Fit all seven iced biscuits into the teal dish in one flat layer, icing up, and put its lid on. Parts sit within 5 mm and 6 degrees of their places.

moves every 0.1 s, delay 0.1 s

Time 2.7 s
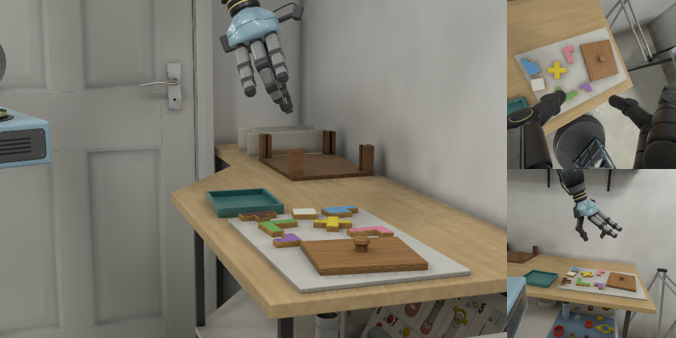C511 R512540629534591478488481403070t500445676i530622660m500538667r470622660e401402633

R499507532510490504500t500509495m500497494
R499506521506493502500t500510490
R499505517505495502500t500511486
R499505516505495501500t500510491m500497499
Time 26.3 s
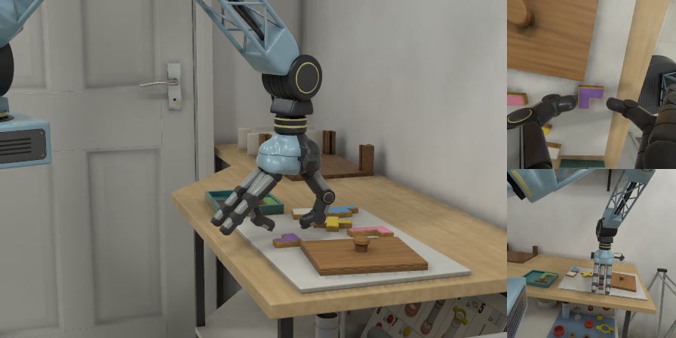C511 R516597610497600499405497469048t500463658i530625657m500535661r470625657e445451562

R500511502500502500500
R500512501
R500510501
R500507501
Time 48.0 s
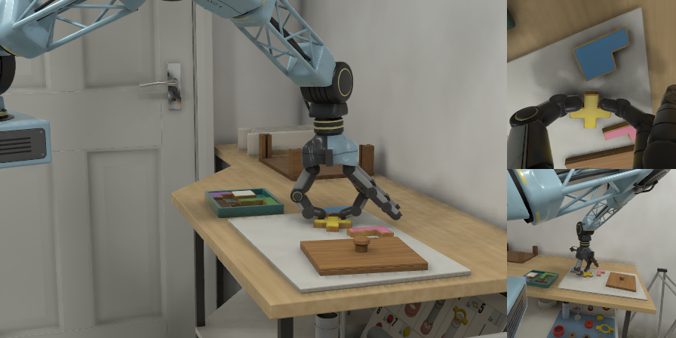C511 R540603648506600500599494489024t500474658i530624658m500522660r470624657e469476573

Rt500505500
Ri500501499m500495500r500501499
Rt500504500m500495500
Rt500500499i500500499m500497499
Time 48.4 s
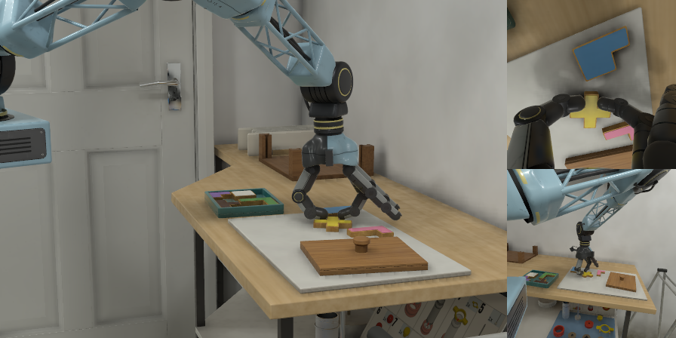C511 R540603648506600500599494489018t500478658i530624658m500519661r470624658e469476573

Rt500500498i500498502m500497498r500498502
Ri500496503r500495504
Rt500501499i500497503r500494505
Ri500497502
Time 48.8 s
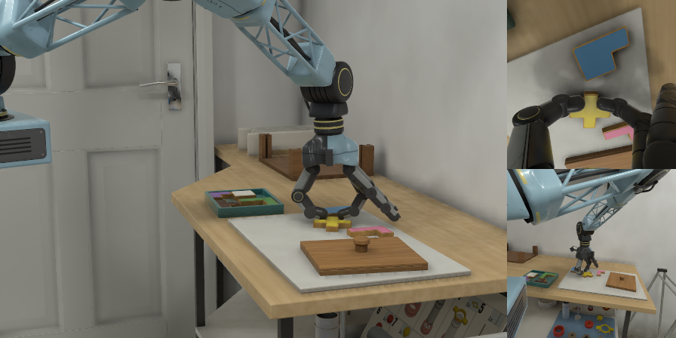C511 R540603648506600500599494489017t500477657i530617664m500518660r470619662e469476573

Rt500502500i500499501m500497499r500495504
R500498500i500499501
R500487500i500497502
R498474502500501499500i500499501r500498501
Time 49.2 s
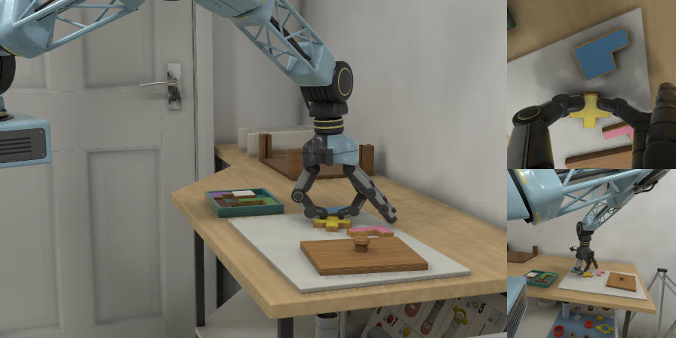C511 R540602648506600500599494489017t500478658i530616664m500518660r470615665e468476573

R488463511501505496500
R478460521502511494500t500503499i500499501r500499501
R470467528504516492500i500499500r500496502
R468478532505520492500m500496499r500497502
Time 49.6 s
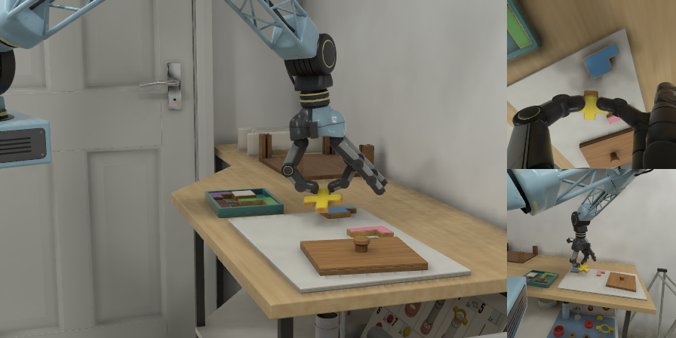C511 R535587654513599501597488479017t500478658i530615665m500518660r470614666e463465574

R467486532506523494500i500501499r500499500
R468488532508524497500r500498501
R469491530508525499500
R470494529507526501500
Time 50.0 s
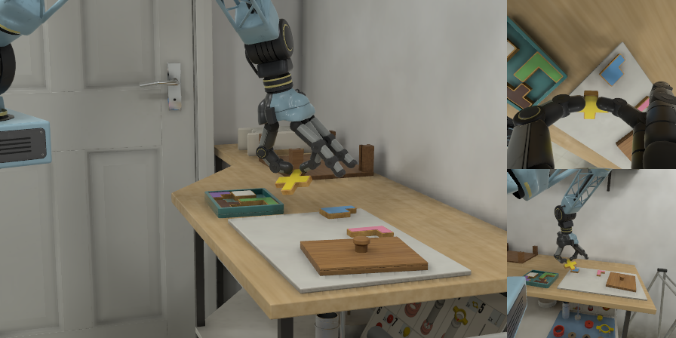C511 R520581669522597504580484443017t500478658i530611668m500518661r470609669e455446585

R471499530506526504500
R471504531505526506500
R471508531503525508500
R470509533500524509500
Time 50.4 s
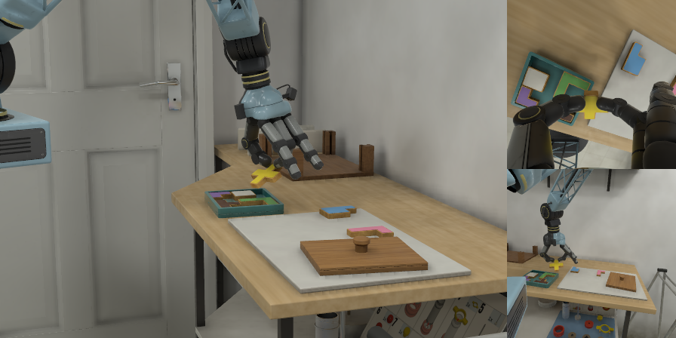C511 R509582680518598504557493418017t500478658i530611668m500518661r470608669e456442594

R469512533498523510500
R468517534496521510500
R474523528496516508500
R483527519497509505500
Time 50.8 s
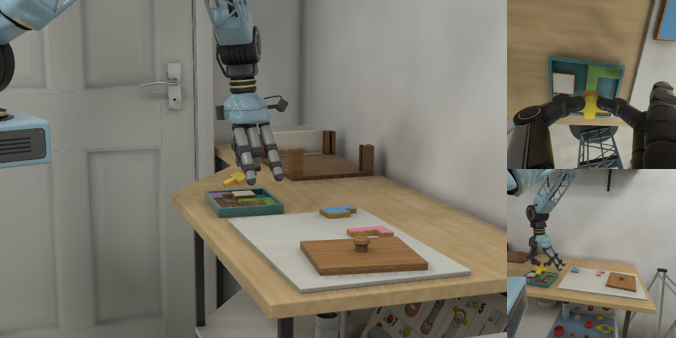C511 R495589695504600496527495404017t500478658i530611668m500518661r470608669e464446612

R491526509498504503500
R497521503
R499512500
hold
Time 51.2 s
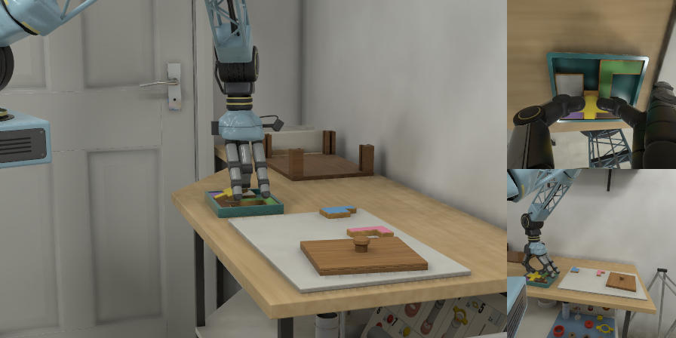C511 R492598697501600494524494403017t500478658i530611668m500518661r470608669e469452617

hold
hold
R500488501
R502475498501499499500
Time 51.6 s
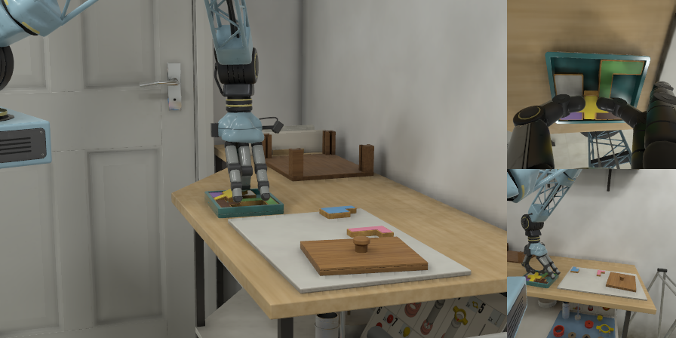C511 R492597697501600494524494403017t500478658i530611668m500518661r470608669e468451617

R511468486503494495500
R521470472505488492500
R527476464506483490500
R529483463504480489500
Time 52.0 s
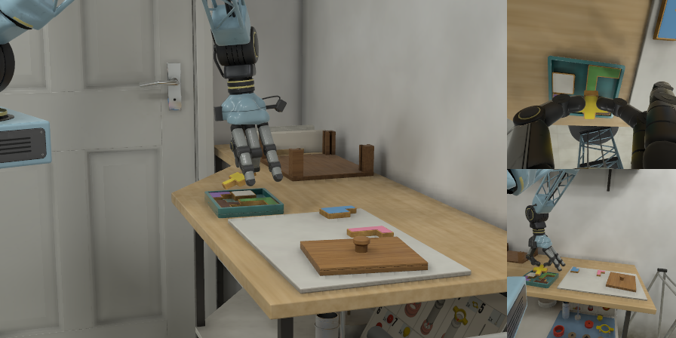C511 R500584688512599501538496408017t500478658i530611668m500518661r470608669e458442604

R528490464501478489500
R528492466499476490500
R528494467496476493500
R528496467494476496500
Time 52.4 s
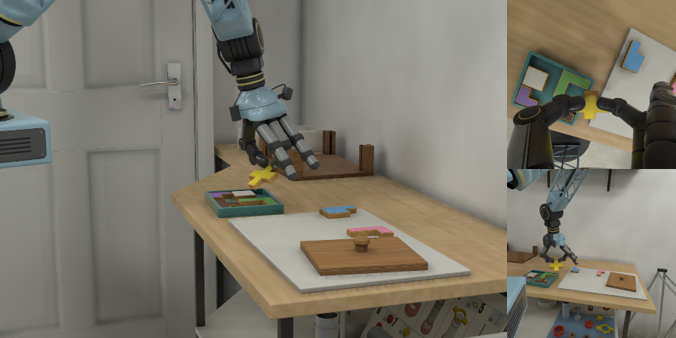C511 R512580673524597506566489426017t500478658i530611668m500518661r470608669e452440591

R528499468493476499500e502518470
R527501468492476502500
R527502469492478505500
R527503471492479507500
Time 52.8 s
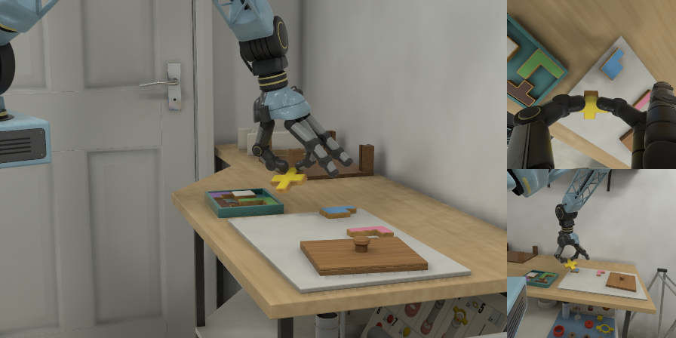C511 R523581660519598503587484454017t500478658i530611668m500518661r470608669e454448579

R528503470493479508500
R530504467495480508500
R528505468496483507500
R525506472498487504500
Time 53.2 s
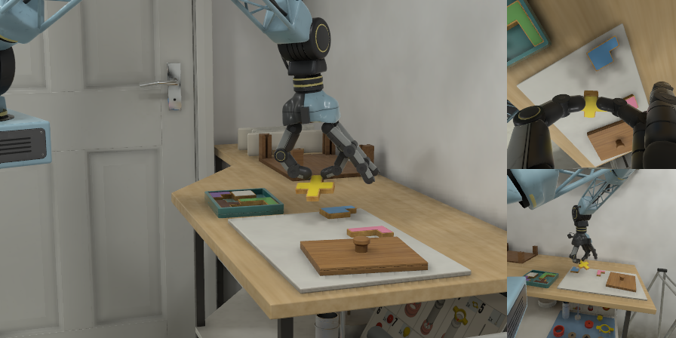C511 R535582647507600500598493482017t500478658i530611668m500518661r470608669e459461571

R517509481499491502500
R509511489
R503509497
R501503500499500499500
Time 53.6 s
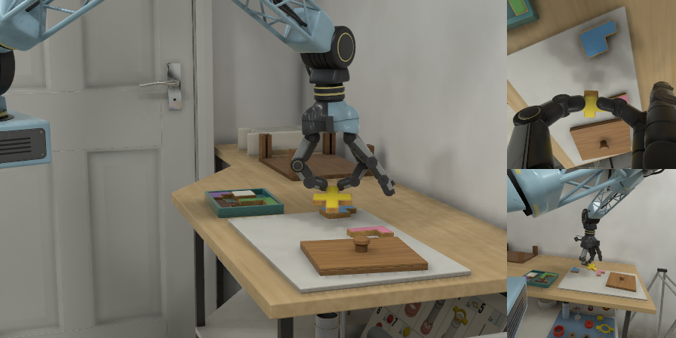C511 R540586641505600500599495490017t500478658i530611668m500518661r470608669e461467568

hold
hold
R500507501
R500514501
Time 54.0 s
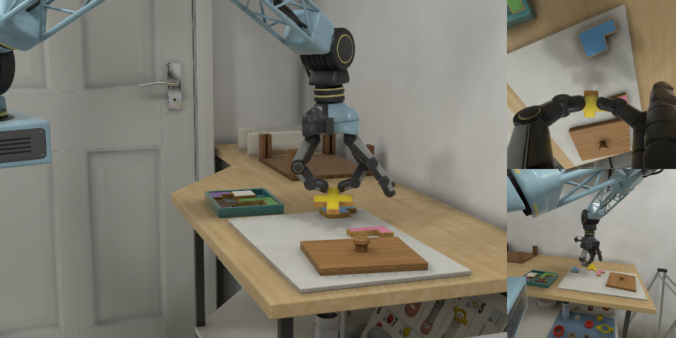C511 R540587641506600499599494490017t500478658i530611668m500518661r470608669e461467569

R500518503
R500516504
R500514507
R500514508
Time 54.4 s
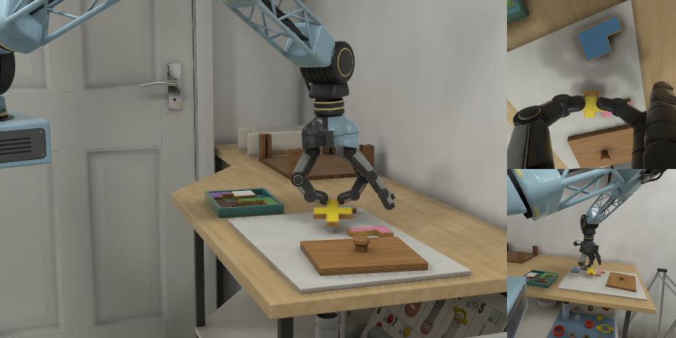C511 R540593642506600499599494490017t500478658i530611668m500518661r470608669e463470569

R500514509
R501513509
R501511509
R501510508
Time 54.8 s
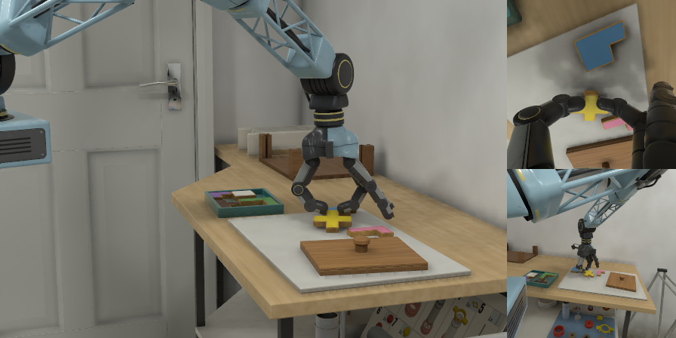C511 R540600647506600499599494490017t500478658i530611668m500518661r470608669e467474573

R500508506
R500506505
hold
hold
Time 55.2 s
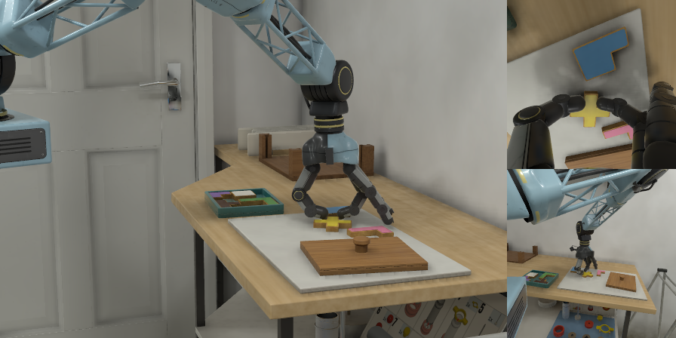C511 R540602649506600499599494490017t500478658i530611668m500518661r470608669e469476574

hold
Rt500501500i500502499m500498499
Rt500499500i500501500m500499500
Rm500501500
hold
Rt500498500m500502500
Rt500497500i500506495m500505500r500507495
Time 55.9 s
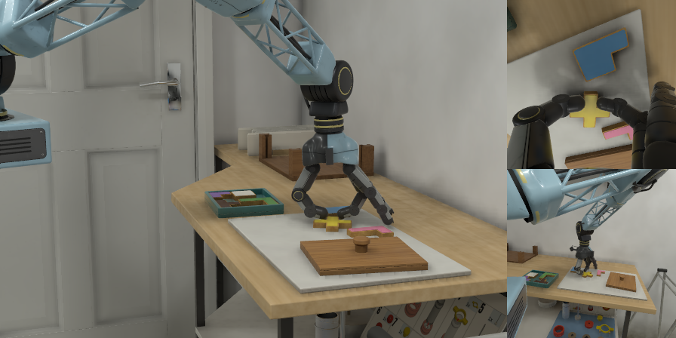C511 R540602649506600499599494490019t500477658i530611668m500519661r470608669e469476574

Rt500498500i500507495r500512492
Ri500506496m500503500r500513491
Ri500505496m500501499r500509493
Ri500506495m500500499r500505496
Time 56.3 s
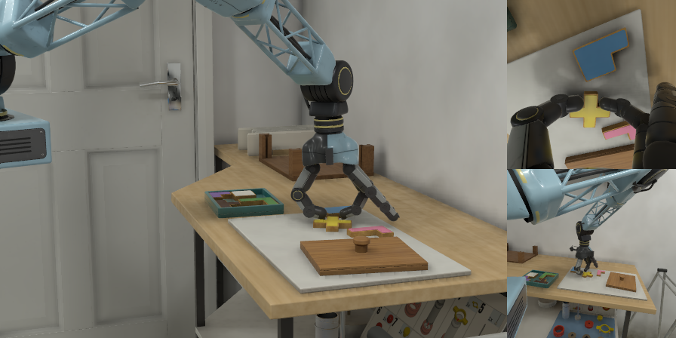C511 R540602649506600499599494490024t500475658i530616664m500523661r470622660e469476574

Ri500508493
Ri500507494r500503497
hold
Rr500501499
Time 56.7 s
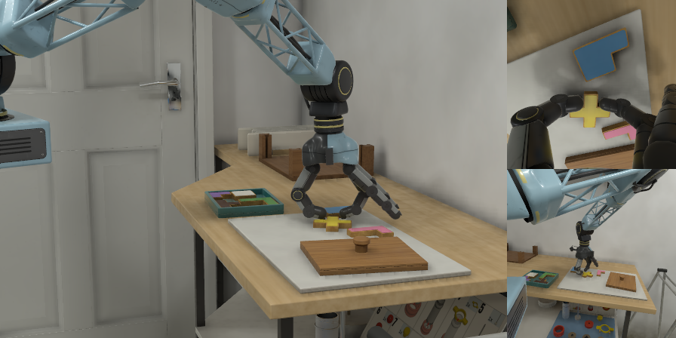C511 R540602649506600499599494490024t500475658i530624657m500523660r470624657e469476574

hold
R500497500
R500492500
R500487500
R499485500
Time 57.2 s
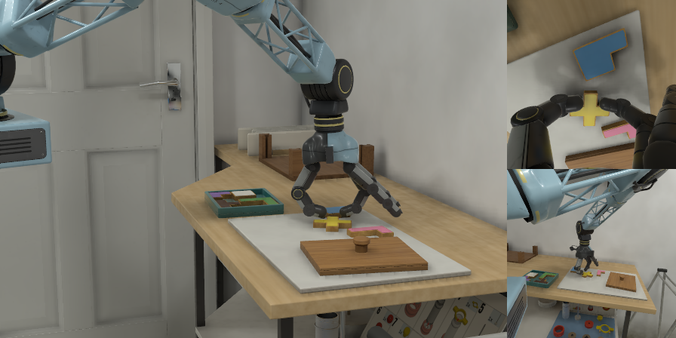C511 R540601649506600499599494490024t500475658i530625657m500523660r470625657e468475574

R500488500
R500494500
hold
hold
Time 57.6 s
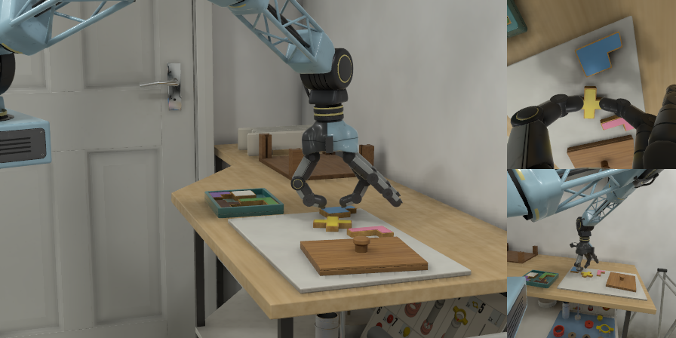C511 R540596649506600499599494490024t500475658i530625657m500523660r470625657e467472574

R500506500
R500512501
R500514501
R500510500
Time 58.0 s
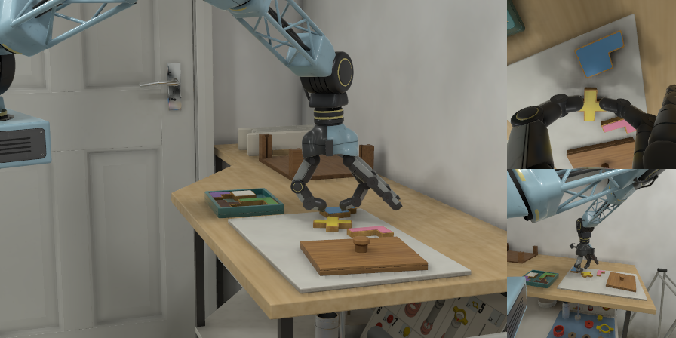C511 R540600649506600499599494490024t500475658i530625657m500523660r470625657e468475574

R499507500
R499505500
R500503500
R500501500
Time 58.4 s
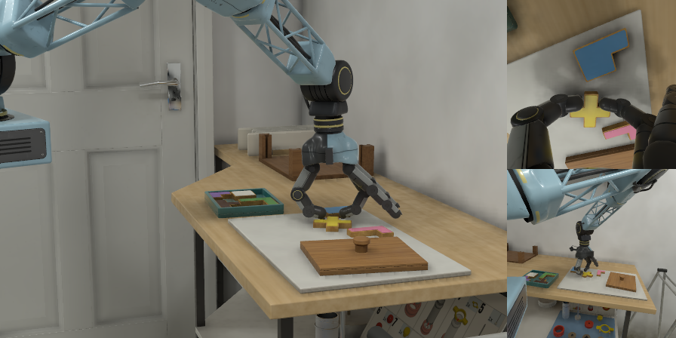C511 R540602649506600499599494490024t500475658i530625657m500523660r470625657e469476574

hold
hold
Rt500504500m500497500
Rt500505500m500495500
Rt500505500
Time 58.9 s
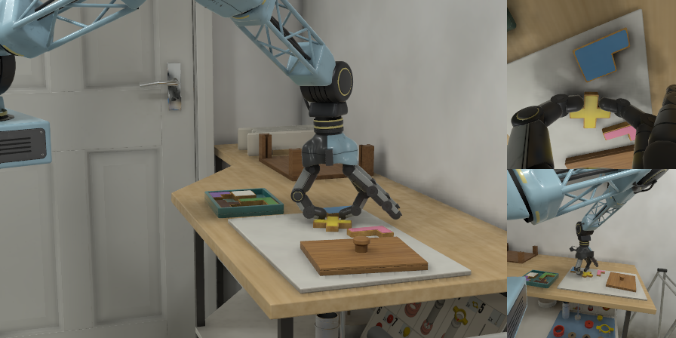C511 R540603649506600499599494490020t500477658i530625657m500521660r470625657e469476574

Rt500504500m500495500
Rt500499499m500499499
Rt500500498i500497502m500496498r500495504
Ri500495505r500493506
Rt500502499i500493506r500493506
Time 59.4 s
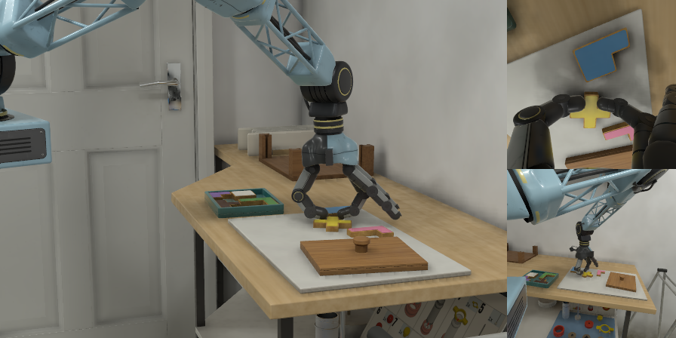C511 R540603649506600499599494490017t500478657i530622659m500518660r470621660e469476574

Ri500492506r500492506
Ri500493505r500493505
Ri500495504r500494504
R500493500i500494504r500495504
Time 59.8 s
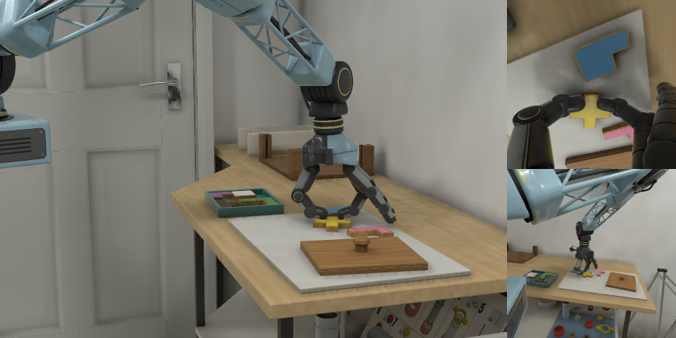C511 R540603649506600499599494490017t500478658i530614666m500518660r470613666e469476574

R500480500
R494468506501503498500i500498501r500497502
R483461516502508495500i500499500r500500499
R473464526503514492500
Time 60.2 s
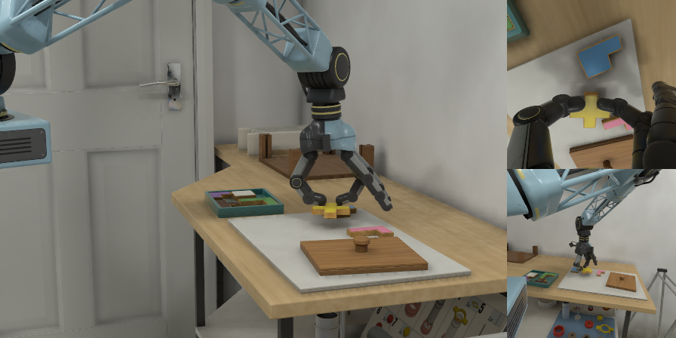C511 R537591652509600501598491484017t500478658i530609669m500518660r470609669e464467574

R468473531504519492500r500499500
R467482533506522493500
R468487532508524495500
R468489531508525498500
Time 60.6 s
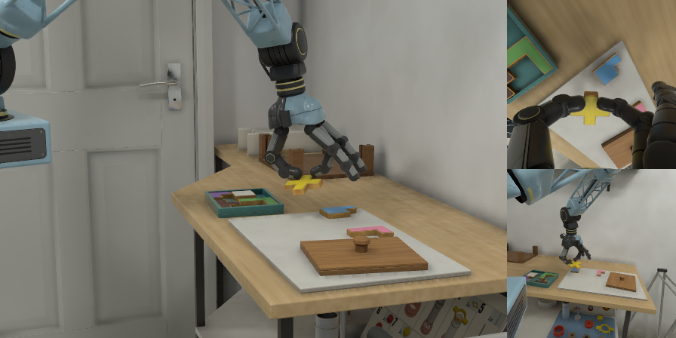C511 R524582665521598503587483454017t500478658i530608669m500518660r470608669e457450582

R469493530507525501500
R471498530506526503500
R471503530505526505500
R472505531504525506500
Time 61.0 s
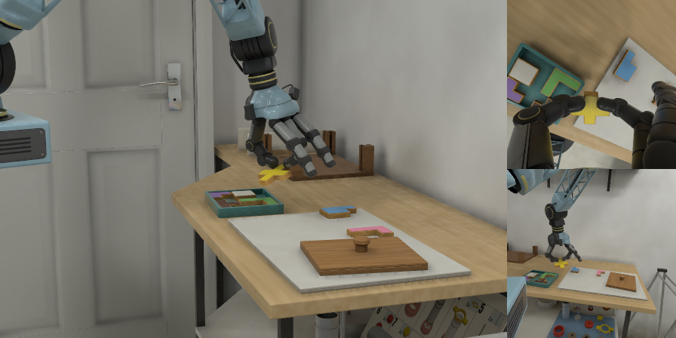C511 R512581677520598504564490424017t500478658i530608669m500518660r470608669e456442593

R471508531502525508500
R470511532499524510500
R468515535496522511500
R471520532496518509500
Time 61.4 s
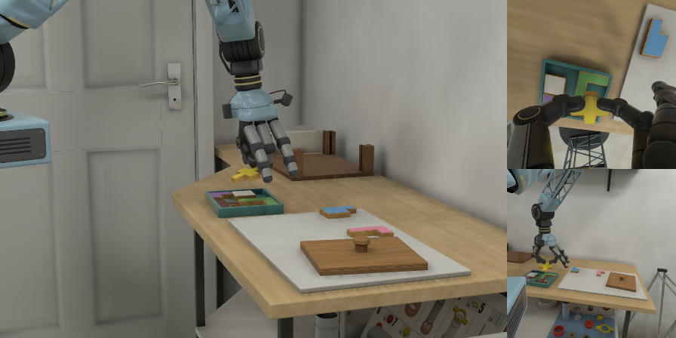C511 R499586691508600499535496406017t500478658i530608669m500518660r470608669e461444608

R480525523496511506500
R488526512498506503500
R495524505
R499516501500500500500
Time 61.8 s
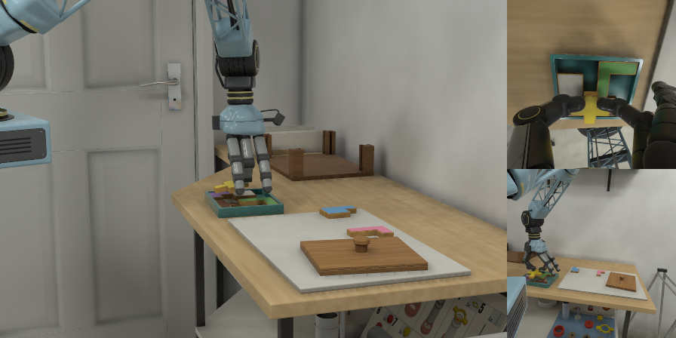C511 R493596697502600494524494403017t500478658i530608669m500518660r470608669e468450617

R500507500
hold
hold
hold
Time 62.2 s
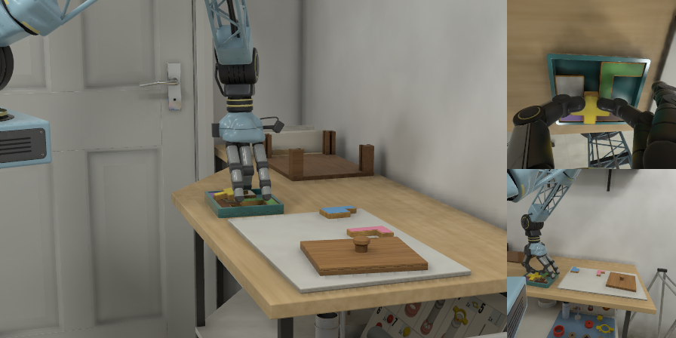C511 R493598697502600494524494403017t500478658i530608669m500518660r470608669e469451618

R501500500500500506500
R502500500500501511500
R502501500500501512500
R501501500500500510500
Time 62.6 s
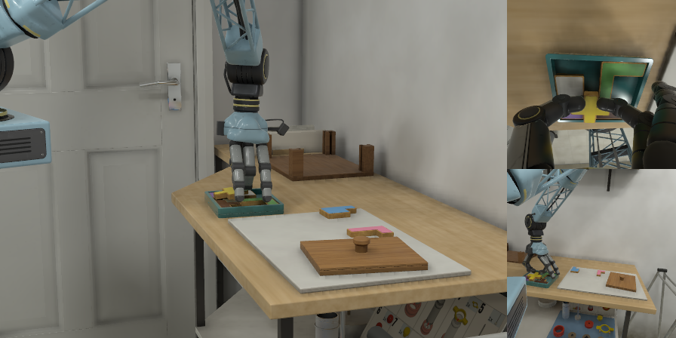C511 R493598697490599494524497403017t500478658i530608669m500518660r470608669e472457614

hold
R500500500500500502500
hold
hold
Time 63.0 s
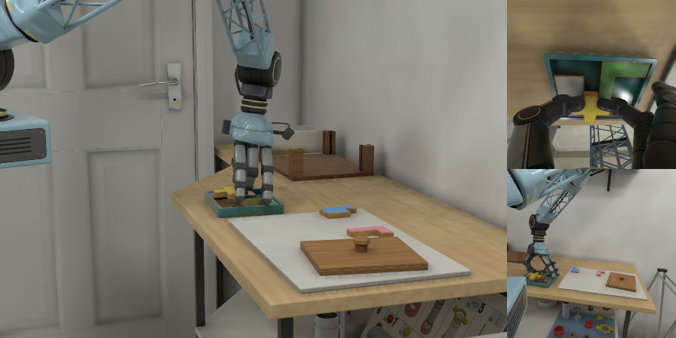C511 R493598697485599494524498403017t500478658i530608669m500518660r470608669e474460613

hold
R501501500499501502500
R501501500499501504500
R501503500
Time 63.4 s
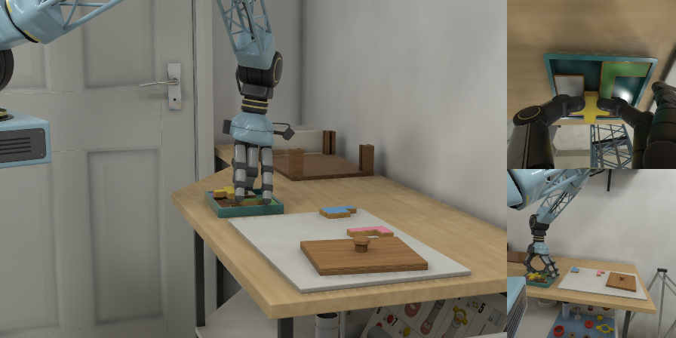C511 R493598697484598494524498403017t500478658i530608669m500518660r470608669e474461613

R500503499
R499504500499500500500
R500504500
R500504500
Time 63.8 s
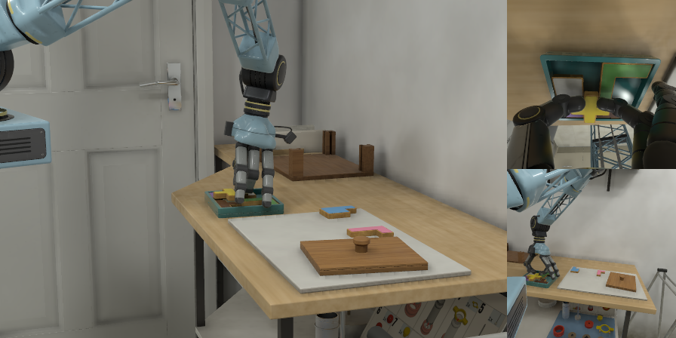C511 R493600697482598493524497403017t500478658i530608669m500518660r470608669e475463614

R500503500
R499504500
R499504500
R499502499
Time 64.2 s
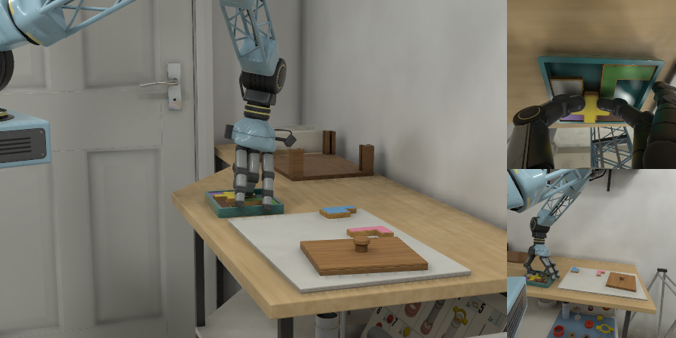C511 R493602697482598493524497403017t500478658i530609668m500518660r470608669e476464614

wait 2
R500500500
Rt500501500
Rm500499500
Rt500499500m500501500
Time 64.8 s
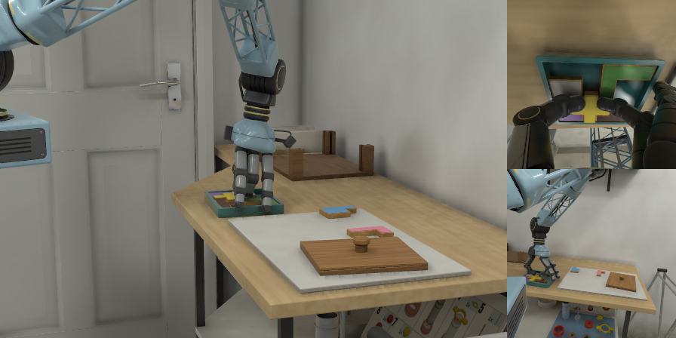C511 R493602697482598493524497403017t500478658i530609668m500518660r470608669e476464614

hold
Rt500498500m500502500
Rm500502500
hold
hold
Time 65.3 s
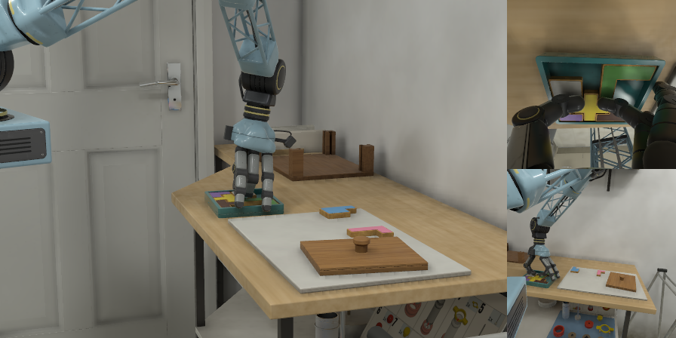C511 R493602697482598493524497403021t500476658i530609668m500521660r470608669e476464614

hold
R500488500t500499500m500501500
R501475498501500499500
R508465490503500494500i500505497m500502500r500505497
R517463479505500489500i500510493r500510493
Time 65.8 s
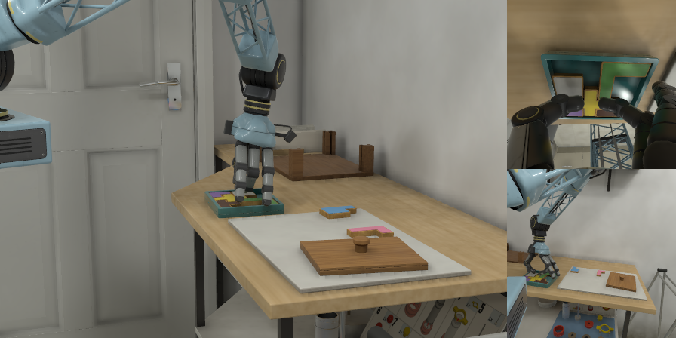C511 R493595696483598494524498403022t500476658i530609668m500521660r470608669e472458611

R526468468507500484500i500511492m500501500r500512492
R530477461508499479500i500510493r500510492
R533485458507499477500i500507495r500507494
R534489458506499478500i500504497r500504496
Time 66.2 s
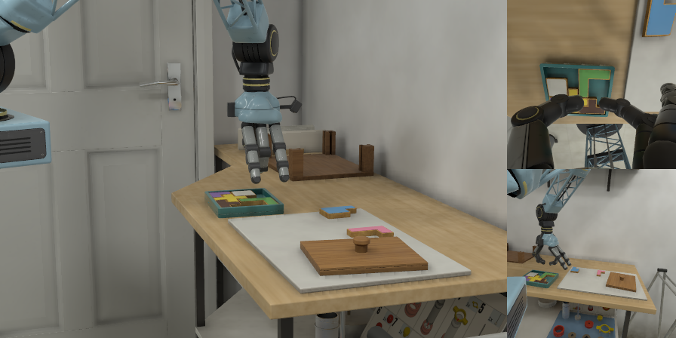C511 R505583683509600503524501403023t500476658i530622659m500522660r470620660e456441598

R536492457504499483500
R538495456501499488500r500502499
R540498455499500493500i500500499e494504478
R541500456497500498500
